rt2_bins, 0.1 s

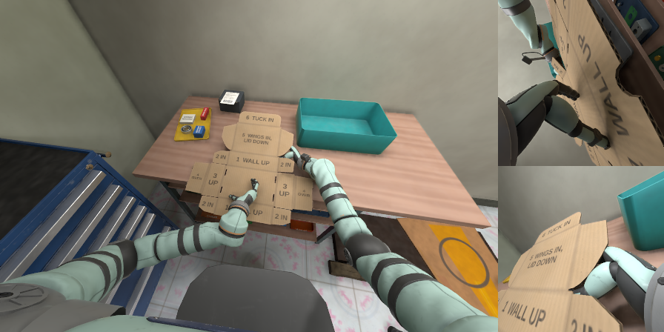R 624 -45 831, 6 95 -30, 100 -8 -3, 44, tips 12 11 104, 18 68 106, 3 68 105. L 444 77 812, 73 47 -50, -59 81 -9, 81, tips 19 11 103, 13 -88 104, 3 -90 105. Base. Head 6 46. Camera 131 8 1369, 61 8 -79, 11 -99 -1

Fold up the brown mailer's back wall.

0 118 129 136 122 127 135 112 128 128 128 128 128 128 128 128 128 128 128 128 128 131 127 25 127 127 128 128 128 128 128 128 128 128 128 128 128 128
